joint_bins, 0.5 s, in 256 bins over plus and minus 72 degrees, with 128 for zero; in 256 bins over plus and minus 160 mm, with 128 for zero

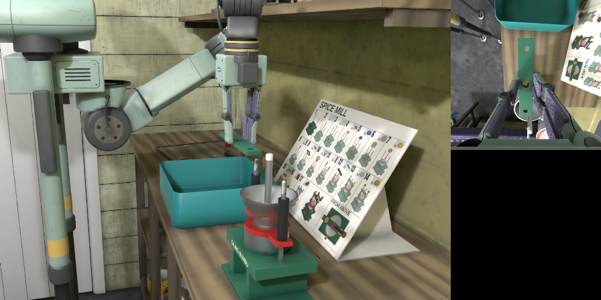R joints -6 118 66 103 -124 -105 -19, 464 -336 258, 0 1 -100, 100 3 0, 28. Torso joints 597. Base. Camera 194 -1147 448, 28 93 -25, 96 -28 1

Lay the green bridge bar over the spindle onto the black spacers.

159 133 140 98 134 125 131 36 130 128 128 128
